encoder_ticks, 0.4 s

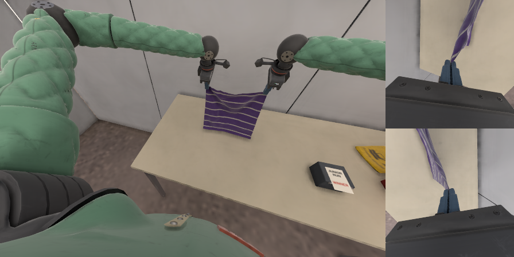R joints 103 45 -100 113 83 -79 -21, 770 -158 352, 28 0 -96, 96 0 28, 2. L joints 107 42 -108 113 83 -74 -18, 768 135 330, 28 0 -96, -96 -1 -28, 2. Torso joints 755. Base. Head 17 49. Camera 140 23 711, 62 20 -76, 29 -96 0
3225,2561,905,3335,2989,1144,1806,2,3267,2528,825,3336,2993,1207,1847,2,755,0,0,2048,2243,2601

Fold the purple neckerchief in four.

3226,2560,906,3330,2981,1150,1805,3,3266,2527,826,3331,2983,1211,1847,3,754,0,0,2048,2242,2602
